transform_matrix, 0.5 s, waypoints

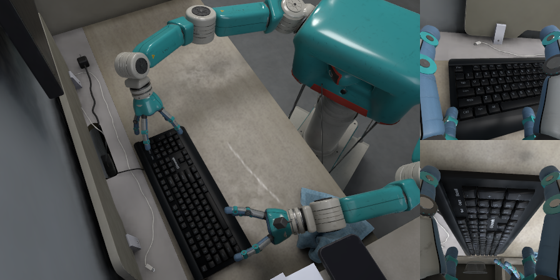R 668 -371 812, 17 40 -90, -41 86 31, 126, tips 0 -73 123, 72 0 123, 0 72 123, -72 0 123. L 788 -5 850, 68 -69 -25, -23 -52 82, 126, tips 0 73 123, 73 0 123, 0 -73 123, -73 0 123. Camera 1003 77 1642, -42 -31 -85, -60 80 0
right matrix: -0.894 -0.412 0.173 0.668 -0.317 0.858 0.404 -0.371 -0.315 0.306 -0.898 0.812; gripper: 0.126; thumb: 0.000 -0.073 0.123; index: 0.072 0.000 0.123; middle: 0.000 0.072 0.123; ring: -0.072 0.000 0.123
left matrix: 0.701 -0.228 0.676 0.788 0.499 -0.520 -0.693 -0.005 0.509 0.823 -0.251 0.850; gripper: 0.126; thumb: 0.000 0.073 0.123; index: 0.073 0.000 0.123; middle: 0.000 -0.073 0.123; ring: -0.073 0.000 0.123

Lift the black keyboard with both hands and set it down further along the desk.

right matrix: -0.898 -0.404 0.173 0.681 -0.310 0.861 0.403 -0.370 -0.312 0.308 -0.899 0.782
left matrix: 0.717 -0.255 0.649 0.800 0.472 -0.507 -0.721 0.006 0.513 0.823 -0.243 0.816
